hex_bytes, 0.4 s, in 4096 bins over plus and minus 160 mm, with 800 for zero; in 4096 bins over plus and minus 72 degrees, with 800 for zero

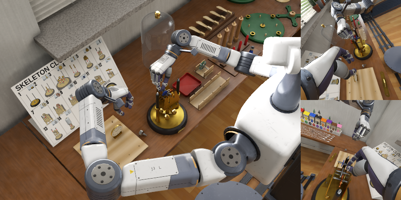R 20 1085 846, -7 89 -45, -77 -33 -54, 0, tips 15 37 124, 16 54 125, 7 45 65, -10 42 57, -21 41 53. L -119 1038 711, 15 98 -9, -50 0 -86, 25, tips 15 -27 124, 24 -67 125, 7 -67 125, -10 -41 66, -22 -39 59. Base. Camera 1322, -2 81 59, 100 2 0

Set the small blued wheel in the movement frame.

8007FE80680880C7E2FFF800800800800800800800800800800800800800800800800800800800800800BC5800800800800800800800800800800800800800800800800800800
